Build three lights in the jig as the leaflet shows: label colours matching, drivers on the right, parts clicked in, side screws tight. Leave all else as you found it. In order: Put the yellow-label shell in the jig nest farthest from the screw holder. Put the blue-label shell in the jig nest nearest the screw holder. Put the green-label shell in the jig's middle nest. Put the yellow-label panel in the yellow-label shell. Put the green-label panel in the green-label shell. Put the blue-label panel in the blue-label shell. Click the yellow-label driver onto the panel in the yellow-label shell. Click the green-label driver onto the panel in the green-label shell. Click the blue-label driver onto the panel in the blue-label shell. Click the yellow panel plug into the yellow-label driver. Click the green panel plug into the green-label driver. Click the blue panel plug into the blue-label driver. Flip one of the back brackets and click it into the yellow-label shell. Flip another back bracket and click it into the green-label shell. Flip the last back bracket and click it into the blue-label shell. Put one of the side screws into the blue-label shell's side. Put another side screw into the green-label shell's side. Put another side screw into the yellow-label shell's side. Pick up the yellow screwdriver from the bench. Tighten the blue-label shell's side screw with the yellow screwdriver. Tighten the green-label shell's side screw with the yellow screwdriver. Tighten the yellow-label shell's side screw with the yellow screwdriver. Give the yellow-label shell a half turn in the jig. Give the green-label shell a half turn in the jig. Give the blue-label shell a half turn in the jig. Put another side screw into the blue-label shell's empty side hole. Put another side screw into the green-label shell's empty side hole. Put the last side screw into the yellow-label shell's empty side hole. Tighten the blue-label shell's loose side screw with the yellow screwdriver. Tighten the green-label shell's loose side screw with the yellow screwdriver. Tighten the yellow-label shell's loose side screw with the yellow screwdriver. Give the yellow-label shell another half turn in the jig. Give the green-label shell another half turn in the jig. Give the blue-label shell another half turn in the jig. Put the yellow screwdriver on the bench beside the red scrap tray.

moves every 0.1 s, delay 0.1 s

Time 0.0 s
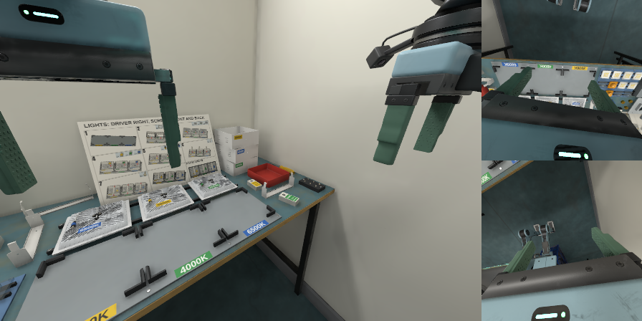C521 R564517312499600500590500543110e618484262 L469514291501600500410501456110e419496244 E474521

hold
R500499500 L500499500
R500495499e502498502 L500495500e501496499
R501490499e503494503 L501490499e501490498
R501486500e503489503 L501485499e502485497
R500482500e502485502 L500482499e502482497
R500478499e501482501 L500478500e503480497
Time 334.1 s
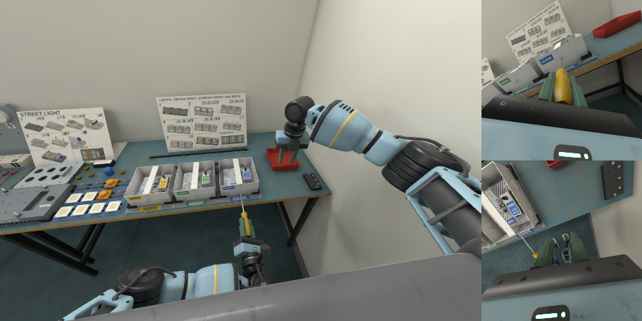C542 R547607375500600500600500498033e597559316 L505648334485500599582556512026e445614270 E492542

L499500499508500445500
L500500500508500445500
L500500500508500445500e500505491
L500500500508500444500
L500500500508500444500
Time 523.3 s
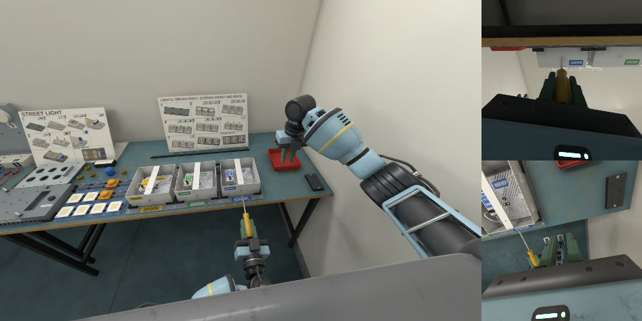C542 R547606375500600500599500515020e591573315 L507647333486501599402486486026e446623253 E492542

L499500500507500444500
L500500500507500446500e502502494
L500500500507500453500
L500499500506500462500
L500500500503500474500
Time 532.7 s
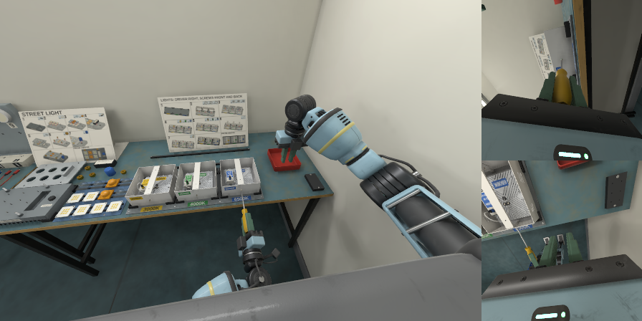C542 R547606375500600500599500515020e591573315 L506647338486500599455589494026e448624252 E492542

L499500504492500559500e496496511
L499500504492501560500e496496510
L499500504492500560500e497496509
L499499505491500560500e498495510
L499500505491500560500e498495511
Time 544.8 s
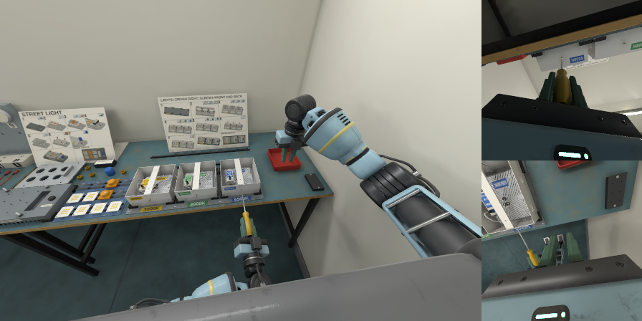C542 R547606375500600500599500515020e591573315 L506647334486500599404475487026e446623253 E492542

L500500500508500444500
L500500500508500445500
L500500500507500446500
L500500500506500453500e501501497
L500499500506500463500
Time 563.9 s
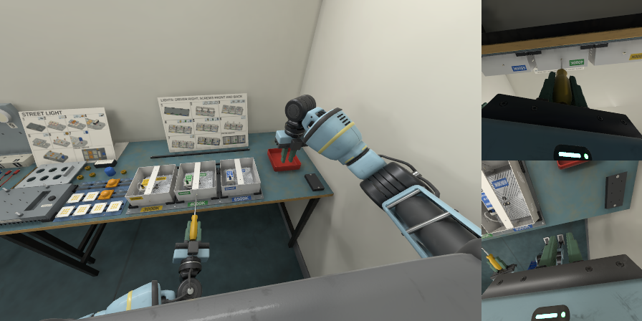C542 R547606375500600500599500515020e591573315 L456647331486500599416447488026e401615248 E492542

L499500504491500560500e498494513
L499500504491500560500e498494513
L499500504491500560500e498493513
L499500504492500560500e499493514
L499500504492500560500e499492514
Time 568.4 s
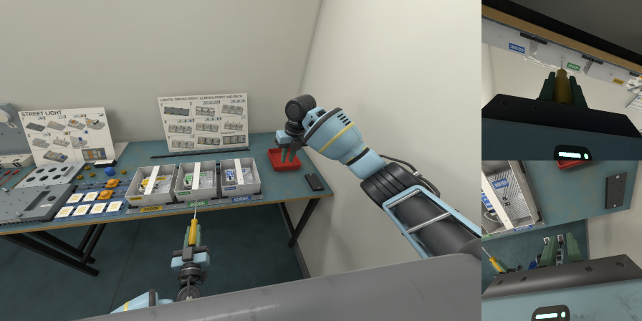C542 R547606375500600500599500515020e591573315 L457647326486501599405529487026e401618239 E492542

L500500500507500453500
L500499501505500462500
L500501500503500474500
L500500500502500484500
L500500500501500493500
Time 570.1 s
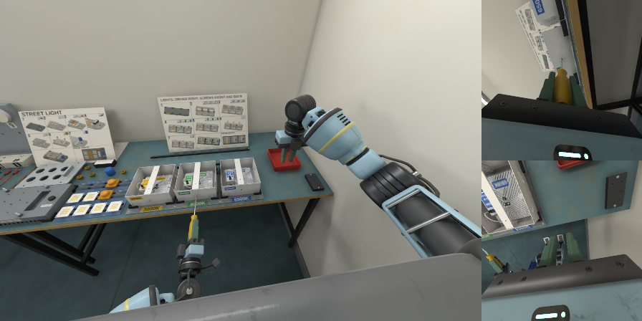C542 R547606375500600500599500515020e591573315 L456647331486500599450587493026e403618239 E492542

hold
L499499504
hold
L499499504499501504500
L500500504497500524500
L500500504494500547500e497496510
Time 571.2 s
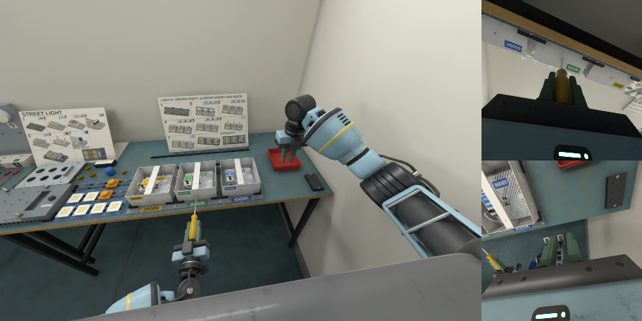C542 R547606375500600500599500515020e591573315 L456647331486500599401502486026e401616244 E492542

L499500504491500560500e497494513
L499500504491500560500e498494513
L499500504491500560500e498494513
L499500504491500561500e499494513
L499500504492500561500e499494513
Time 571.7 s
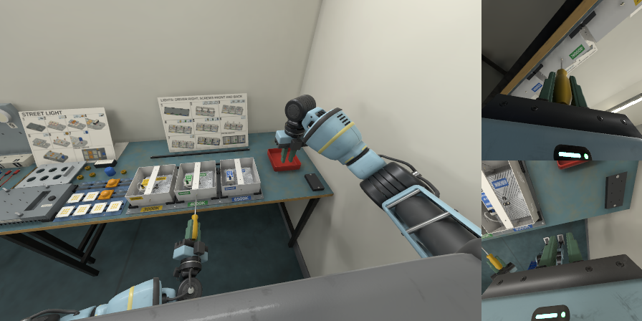C542 R547606375500600500599500515020e591573315 L456647331486500599454411494026e400613250 E492542

L499500504492500560500e499493514
L499500504492500560500e500493515
L499499504492499560500e500492515
L499499504492499560500e500492515
L499499504492500560500e500491515
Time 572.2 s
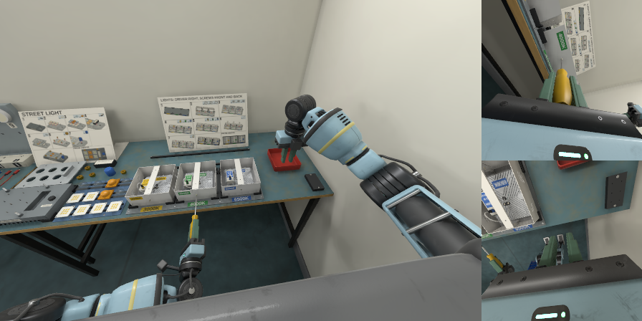C542 R547606375500600500599500515020e591573315 L456647331485500599568427510026e400609258 E492542

L498499504492500561500e501491515
L499499504492500561500e501491515
L499499504493500560500e502491516
L499499504493500560500e503490517
L499499504492500560500e503489517
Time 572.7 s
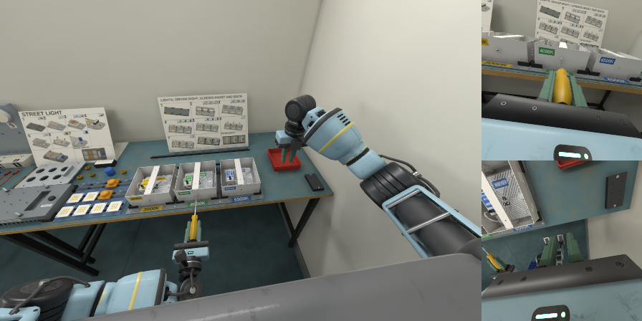C542 R547606375500600500599500515020e591573315 L456647331486500599594531514026e401605266 E492542

L499499504492500560500e504488517
L499499504493501560500e505488517
L499499504493501560500e506488518
L499499503493500556500e506488518
L500499500496500536500
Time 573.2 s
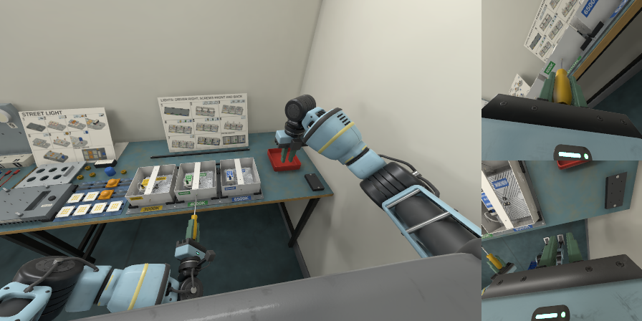C542 R547606375500600500599500515020e591573315 L456647331486500599515599502026e403599275 E492542

L501499495499500510500
L502500490503500479500e494512482
L503501487506500456500e491518473
L502501491508500447500e493515477
L501500497508500445500e495510483
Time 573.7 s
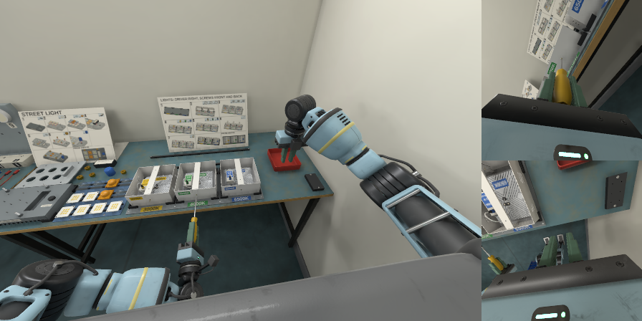C542 R547606375500600500599500515020e591573315 L457647328486500599527596504026e402603269 E492542

L500500500508500444500
L500500500508500445500
L500500500508501445500e497507487
L500499500508501445500
L500500500507500445500
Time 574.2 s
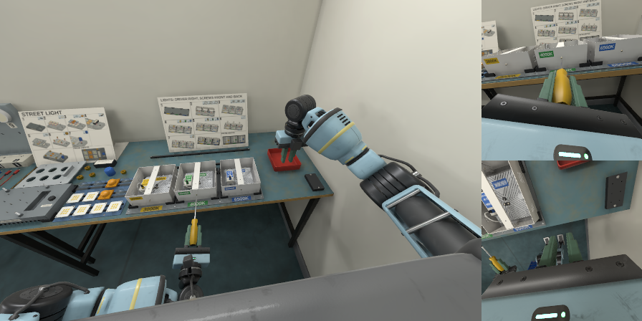C542 R547606375500600500599500515020e591573315 L457647327486499599598514514026e400609259 E492542

L500500500507500444500e499506488
L499500499507500444500
L500500499507500445500e500505489
L500500500508500445500
L500499501508500444500e501505490
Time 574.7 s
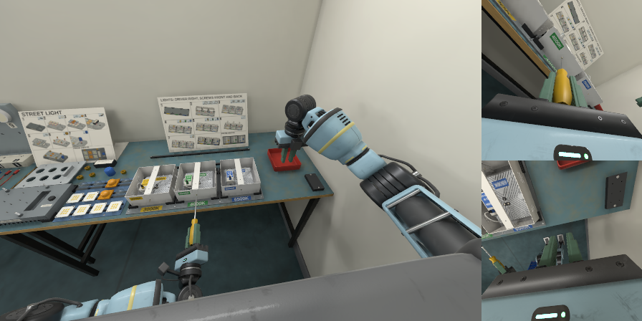C542 R547606375500600500599500515020e591573315 L457647327485500599561421509026e400612253 E492542

L500500500507500444500
L500500500507500444500e500505490
L500500499508500444500
L500500500508500445500e501504490
L500500500508500445500
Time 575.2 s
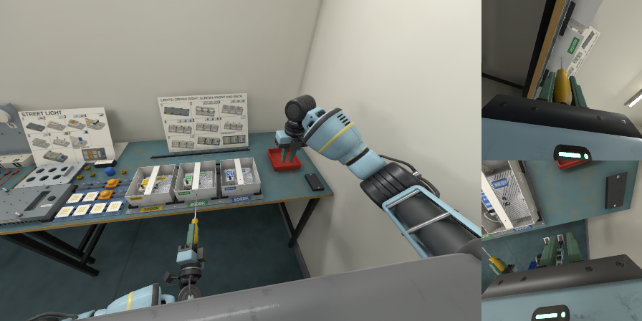C542 R547606375500600500599500515020e591573315 L457647327485501599472404496026e400614247 E492542

L500500500507500444500e501503491
L500501499507501444500
L500499500508500445500e501504492
L500500500508500445500
L501499500508500444500
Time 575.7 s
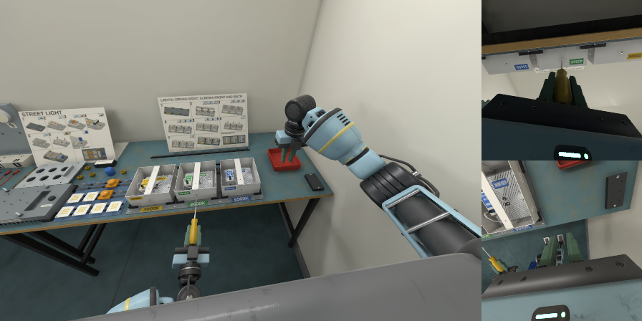C542 R547606375500600500599500515020e591573315 L457647327486501599404477486026e401616242 E492542

L500499500508500444500e502502492
L500500500507500446500
L500500500506501453500
L500501499505500462500e501502496
L500500500504500475500
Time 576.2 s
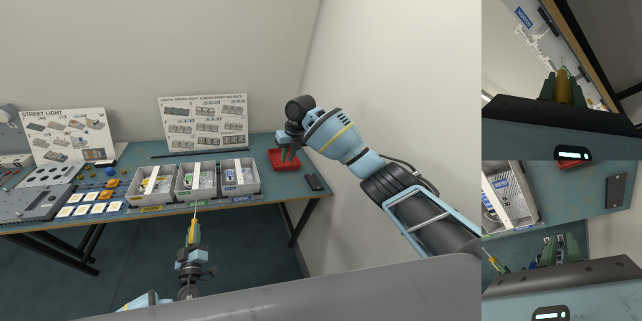C542 R547606375500600500599500515020e591573315 L457647327487501599434574491026e402618238 E492542

L500499501503500485500
L499500500501500493500
hold
L500500500
L500500500500500500500
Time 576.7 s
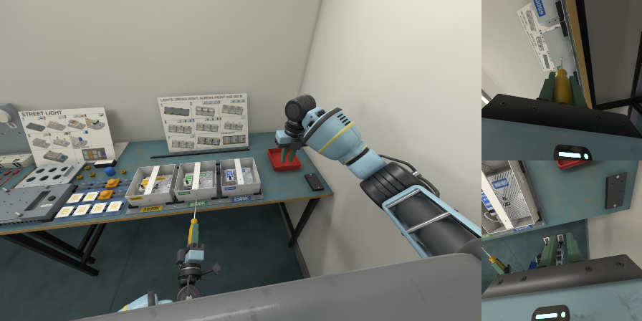C542 R547606375500600500599500515020e591573315 L457647327486500599450586493026e402619237 E492542

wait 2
L499499505
L499499510
L499499510
L499500506
L499500505
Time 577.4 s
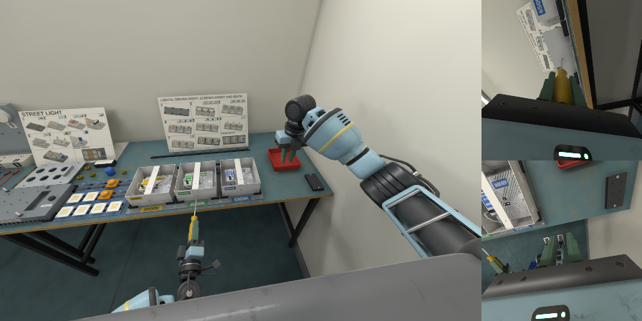C542 R547606375500600500599500515020e591573315 L456647330486500599450586493026e403618239 E492542

L499500506
hold
hold
hold
L499500504497500524500
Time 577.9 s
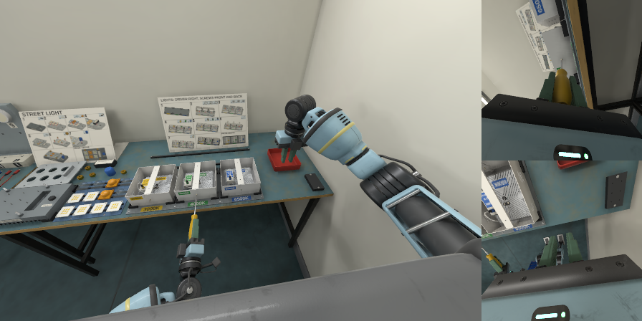C542 R547606375500600500599500515020e591573315 L456647331486500599450586493026e403618240 E492542

L499500504493500549500e497496511
L499499504492500559500e495494513
L499499504491500560500e496494512
L499500504491500560500e497494512
L499500504492500560500e497494512
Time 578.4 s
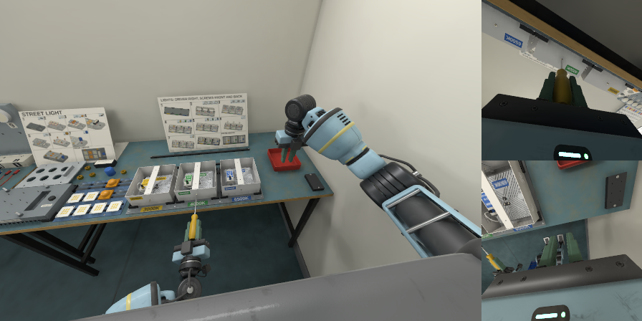C542 R547606375500600500599500515020e591573315 L456647331486501599402513486026e402617243 E492542

L499500504492500560500e497495512
L499500504492500561500e497494513
L499500504492500561500e497494513
L499499504491500560500e497493513
L499499504491500560500e498493513
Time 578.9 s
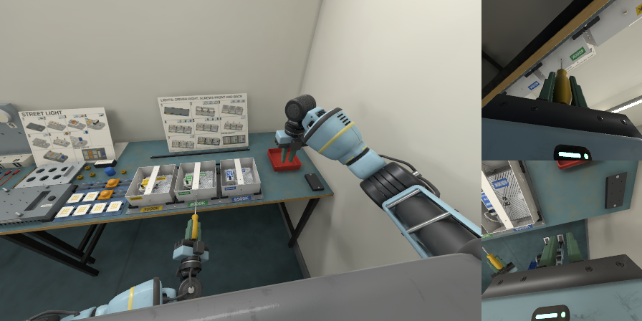C542 R547606375500600500599500515020e591573315 L456647331485501599455411494026e400613250 E492542

L499500504492500560500e498493513
L499500504492500560500e499493514
L499499504492500560500e499492514
L499499504492500561500e499491514
L499499504492500561500e500492515
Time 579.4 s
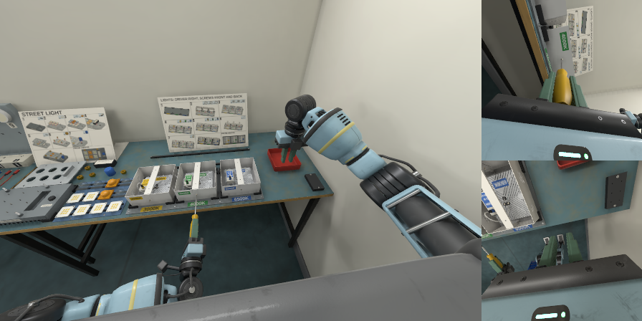C542 R547606375500600500599500515020e591573315 L456647331485500599550414508026e400611256 E492542

L499499504492500560500e500492515
L499499504492500560500e500491515
L499499504492501560500e501490516
L499500504492501560500e502490516
L499500504493500560500e503490516
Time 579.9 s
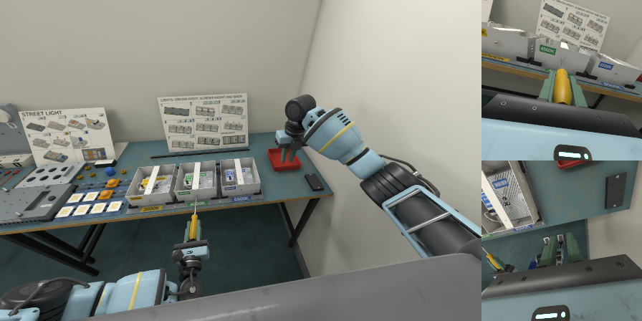C542 R547606375500600500599500515020e591573315 L456647331486500599597519514026e400606265 E492542

L499500504492500561500e504489517
L499499504492500561500e503488518
L499499504492500560500e504488518
L499499504492500560500e505488518
L499499503492501556500e506487517
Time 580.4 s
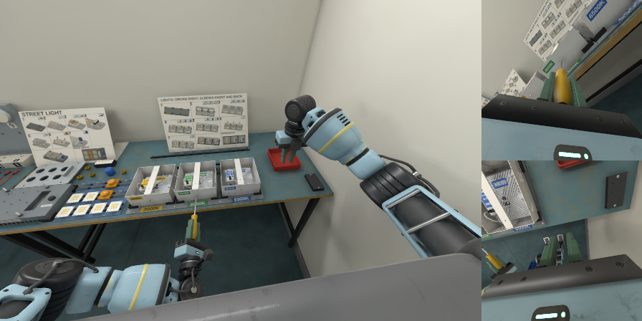C542 R547606375500600500599500515020e591573315 L456647331486500599535593505026e402601271 E492542

L500500500495501536500
L501500495499500510500
L502501490503500480500e494513483
L503501487506500456500e491519474
L502500491508500446500e493516477
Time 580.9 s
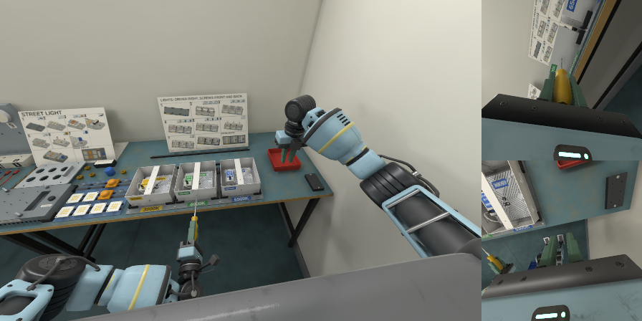C542 R547606375500600500599500515020e591573315 L457647328486500599527596503026e402603269 E492542

L501499497508500445500e496510483
L500500500508500445500
L499500500508500445500
L499500499507500444500e497508487
L500500500507500444500
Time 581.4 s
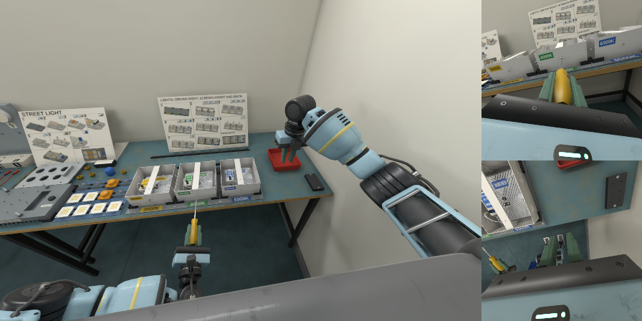C542 R547606375500600500599500515020e591573315 L457647327486500599593535514026e400607262 E492542

L500500500508500445500
L500500500508500445500e500506488
L500500500508500444500
L500500500507500445500
L500500499507500445500e499505489
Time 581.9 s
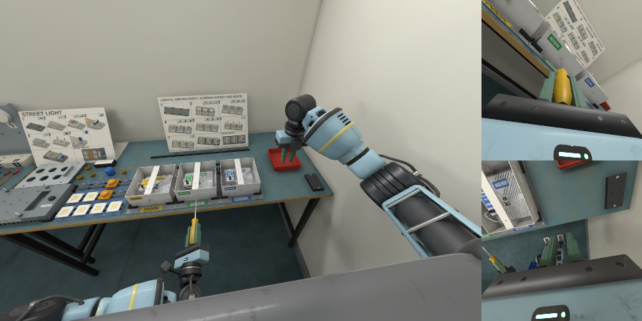C542 R547606375500600500599500515020e591573315 L457647327485500599576436511026e400611255 E492542

L500499500508500445500
L500500500508500445500e501504490
L500500500507500444500
L500500500508500444500e500504490
L500501499508500444500
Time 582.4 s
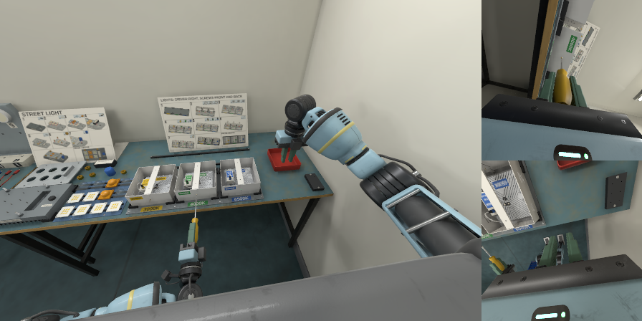C542 R547606375500600500599500515020e591573315 L457647327485501599472404496026e400614248 E492542

L500500500508501445500
L500499500507501445500e500503491
L500500500507500445500
L500499500508500444500e502504492
L500500500508500444500
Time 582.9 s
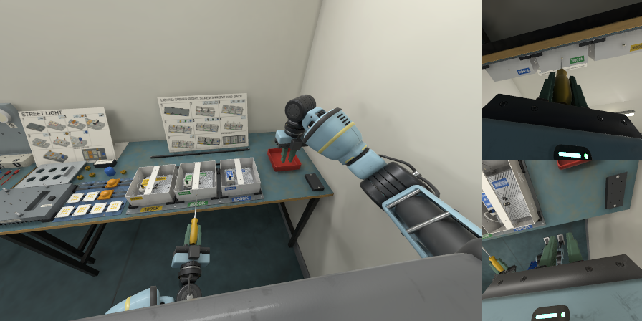C542 R547606375500600500599500515020e591573315 L457647327486501599407466487026e401616244 E492542

L500500500507500445500e502503492
L500500500507500444500
L500499500508500445500e502503493
L500500499507500453500
L500500500505500463500
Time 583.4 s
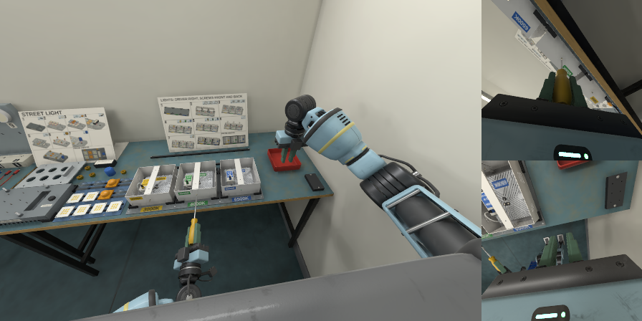C542 R547606375500600500599500515020e591573315 L457647327486500599424564489026e402618239 E492542

L500500500503501475500
L500500500502500485500
L500500500501500493500
hold
hold
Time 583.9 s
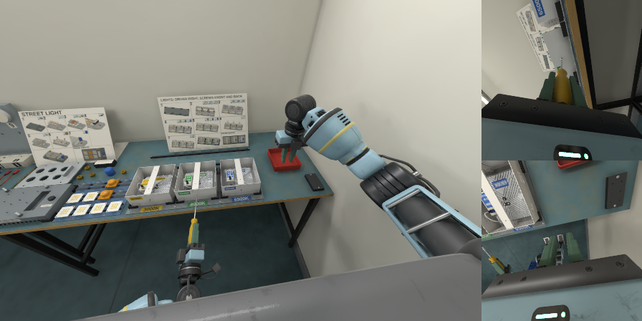C542 R547606375500600500599500515020e591573315 L457647327487500599449586493026e403619237 E492542

L500500500500500500500
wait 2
L499499505
L498499510
L498499510
L498500507e500498507
L499500505
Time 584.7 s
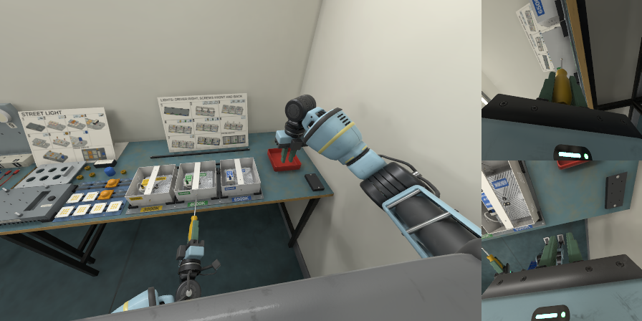C542 R547606375500600500599500515020e591573315 L456647330487500599449586493026e403618239 E492542

L499500506
hold
hold
hold
L499500504497500524500
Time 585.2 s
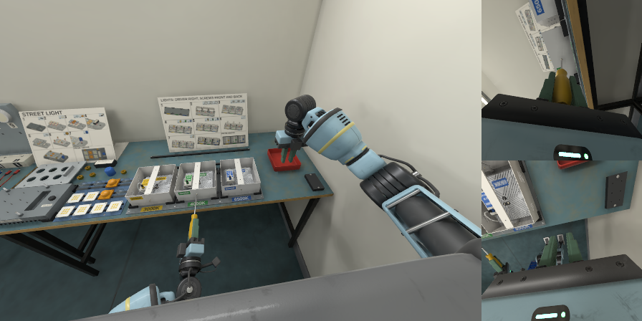C542 R547606375500600500599500515020e591573315 L456647332486500599449586493026e403618240 E492542

L499500504493500548500e497496510
L499499504492500558500e496494513
L499499504492500559500e496495512
L499500504492500560500e497495511
L499500504492500560500e497495512
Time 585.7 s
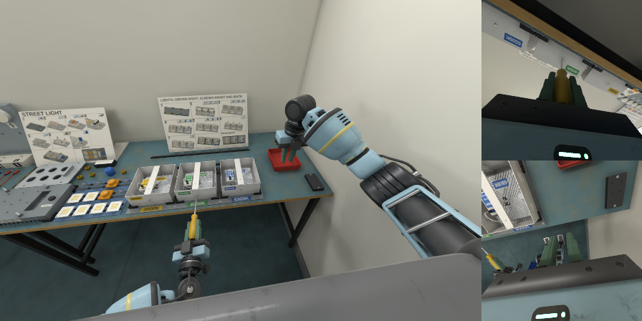C542 R547606375500600500599500515020e591573315 L456647331486500599402514486026e402617243 E492542

L499499504491500560500e497494512
L499499504491500559500e498494512
L499500504492500559500e498494513
L499500504492500560500e499494513
L499500504492500560500e499494513
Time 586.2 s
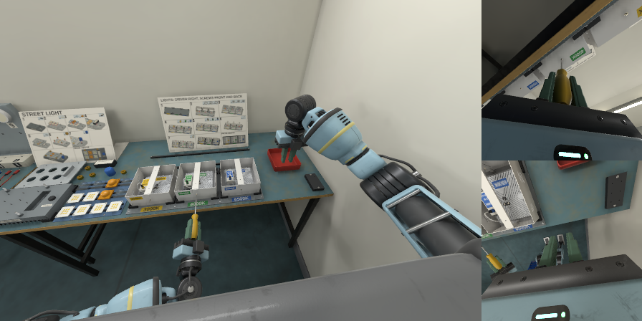C542 R547606375500600500599500515020e591573315 L456647331486500599444418492026e400614249 E492542

L499499504492500559500e499493513
L499500504492500559500e499493514
L499500503492500560500e500493514
L499500503492500560500
L499499503492500560500
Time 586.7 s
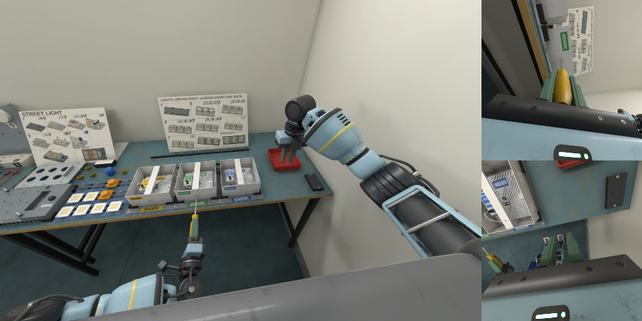C542 R547606375500600500599500515020e591573315 L456647332486500599548413507026e400611256 E492542

L499499503492500560500e501492516
L499499502493500560500
L500500502493500560500e502491516
L500499502493500557500
L500500498495500538500
